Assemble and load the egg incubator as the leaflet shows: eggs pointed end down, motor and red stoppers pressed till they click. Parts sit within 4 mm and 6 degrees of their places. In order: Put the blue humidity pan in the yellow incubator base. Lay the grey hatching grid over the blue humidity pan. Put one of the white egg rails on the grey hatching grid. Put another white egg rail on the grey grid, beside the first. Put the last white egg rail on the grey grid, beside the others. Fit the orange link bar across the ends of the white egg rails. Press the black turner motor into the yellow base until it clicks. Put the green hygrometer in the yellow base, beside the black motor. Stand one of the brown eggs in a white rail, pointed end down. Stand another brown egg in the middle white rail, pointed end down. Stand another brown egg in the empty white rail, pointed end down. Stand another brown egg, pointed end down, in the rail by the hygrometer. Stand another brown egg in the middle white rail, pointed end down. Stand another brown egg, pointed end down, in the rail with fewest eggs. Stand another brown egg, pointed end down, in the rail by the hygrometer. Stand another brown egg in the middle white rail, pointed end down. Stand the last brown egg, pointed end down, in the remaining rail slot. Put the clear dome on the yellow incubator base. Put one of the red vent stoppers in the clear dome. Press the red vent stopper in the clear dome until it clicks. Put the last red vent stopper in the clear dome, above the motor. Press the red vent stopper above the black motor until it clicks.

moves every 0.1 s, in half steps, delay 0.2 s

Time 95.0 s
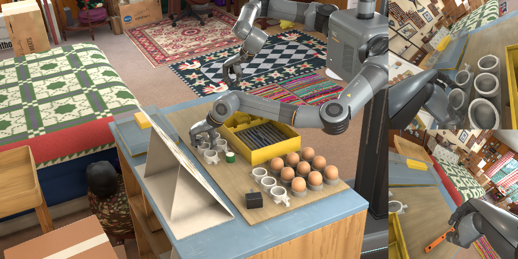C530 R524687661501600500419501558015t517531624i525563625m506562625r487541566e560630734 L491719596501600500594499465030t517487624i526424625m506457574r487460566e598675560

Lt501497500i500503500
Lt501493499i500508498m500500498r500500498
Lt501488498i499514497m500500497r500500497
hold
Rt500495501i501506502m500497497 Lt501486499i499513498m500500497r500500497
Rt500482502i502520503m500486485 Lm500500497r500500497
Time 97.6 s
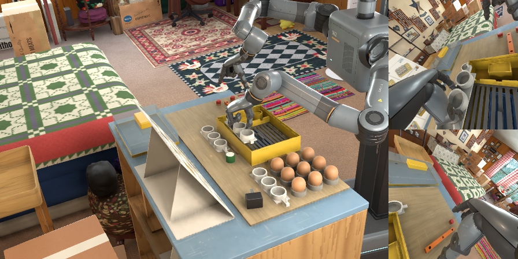C530 R524687661501600500419501558071t516487622i529606624m506543575r487541566e560630734 L529700596499600500594501465028t516485623i526426625m506455564r486458556e625674538

hold
Lt504486498r500499500
hold
hold
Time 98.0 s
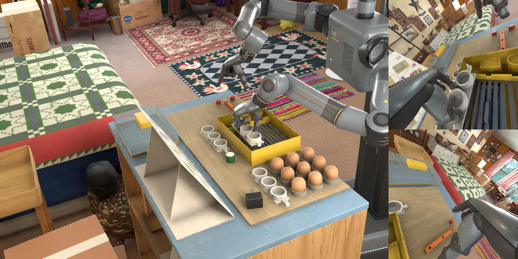C530 R523687661501600500419501558071t516487622i529606624m506543575r487541566e560630734 L531703596500600500594500465028t516485623i526426625m506455564r486458556e627675538

hold
L500504500498498499500
L500508500500496497500
L500510500501496498500
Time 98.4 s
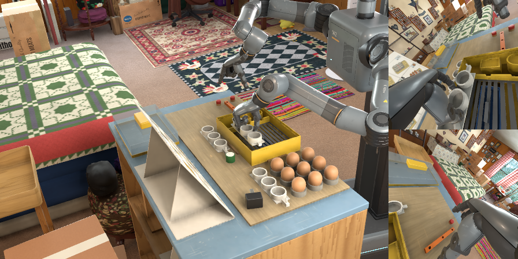C530 R524687661501600500419501558071t516487622i529606624m506543575r487541566e560630734 L531703596501600500594499465028t517485623i526426625m506455564r486457556e626675538

L500510500501496498500
L500510500501496498500
L500508500501496498500
L500510500
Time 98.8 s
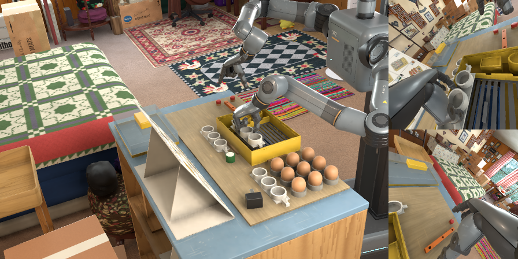C530 R524687661501600500419501558071t516487622i529606624m506543575r487541566e560630734 L531705596502600501595498468028t517485623i526426625m506455564r486457556e626676539

L500508500
L500508500
L500508500
L500510500
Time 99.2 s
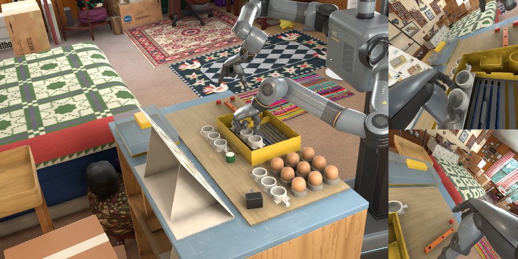C530 R524687661501600500419501558071t516487622i529606624m506543575r487541566e560630734 L531707596503600501595498469028t517485623i526426625m506455564r486457556e627677539

L500508500t502487498
hold
hold
hold
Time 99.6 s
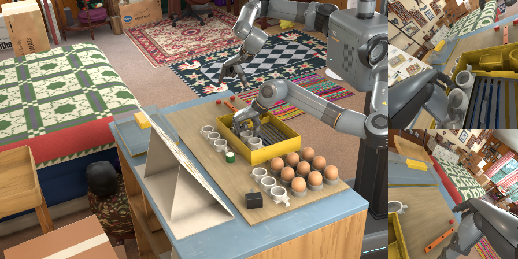C530 R524687661501600500419501558071t516487622i529606624m506543575r487541566e560630734 L531709596503600501595498469028t516485623i526426625m506455564r486457556e627677539

hold
L500502500t501493500i499507499
Lt501500500i500501500
Lt500501500i500499500
Lt500501500i500498500
Lt500502500i500498500
